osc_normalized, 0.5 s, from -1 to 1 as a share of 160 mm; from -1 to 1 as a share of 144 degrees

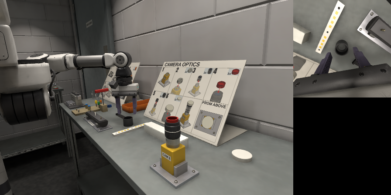R 591 115 65, 0 0 -100, -71 70 0, 60. Base. Camera 249 -555 289, 55 81 -22, 82 -57 -6

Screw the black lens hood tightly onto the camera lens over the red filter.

[0.008, -0.002, -0.264, 0.000, 0.000, 0.000, -0.09, 0.000, 0.000, 0.000]
